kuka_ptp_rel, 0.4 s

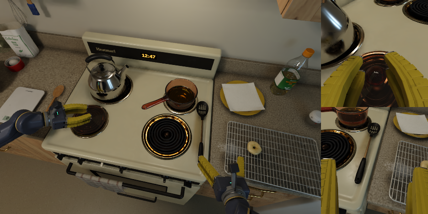R joints 52 29 -44 96 -149 65 -9, 771 -91 140, 68 54 -50, 62 -78 0, 110. L joints -2 63 -1 105 -111 34 -25, 605 496 63, 84 -34 -42, -38 -93 0, 34. Camera 467 -62 816, 42 35 -83, 64 -77 0

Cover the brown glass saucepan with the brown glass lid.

L: PTP_REL {A1 0.50, A2 1.81, A3 1.17, A4 1.66, A5 -0.94, A6 1.67, A7 2.66}
L: GRIP(0.3)
